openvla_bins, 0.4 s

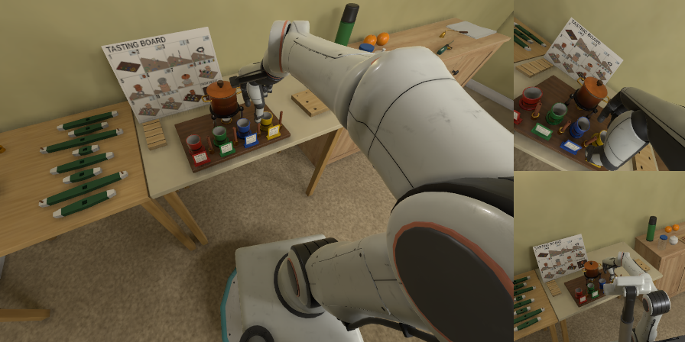R -14 -205 668, -2 52 86, -40 -79 47, 38, tips 21 26 177, 22 107 178, 9 62 105, -14 57 94, -30 55 84. Base. Camera 614, 0 -58 -82

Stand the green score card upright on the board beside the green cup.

187 83 123 119 126 120 70 128 128 128 128 128 128 128 128 128 128 128 128 128 128 128 128 128 128
